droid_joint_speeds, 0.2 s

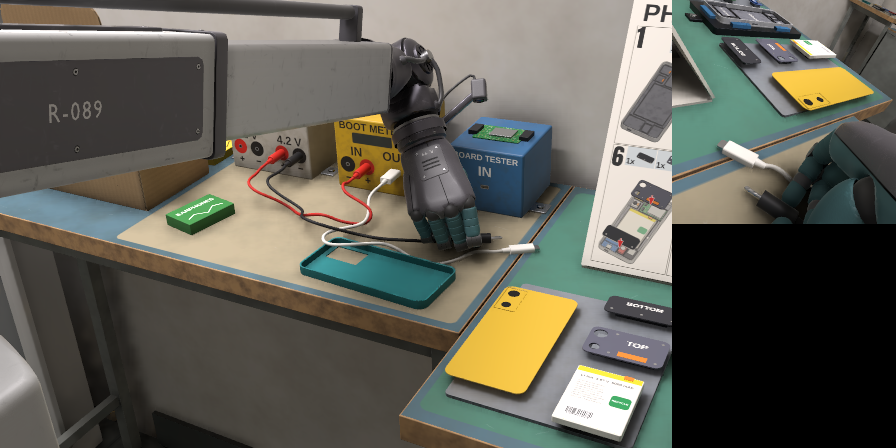R joints -2 74 301 -30 -100 158, 747 -91 -5, 16 -25 -96, -85 -53 -1, 0, tips 18 35 103, 19 59 104, 6 36 86, -8 31 78, -18 32 70. Torso joints 715. Base. Camera -91 -433 505, 75 48 -46, 50 -86 -8

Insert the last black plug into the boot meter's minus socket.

[0.00, 0.00, 0.000, 0.00, 0.00, 0.00, 1.00, 0.000, 0.015, -0.006, 0.004, -0.014, -0.010, 0.000, -0.006, -0.010, 0.000, -0.005, -0.005, 0.005, -0.005, -0.012, 0.000, 0.000, 0.000, 0.00]
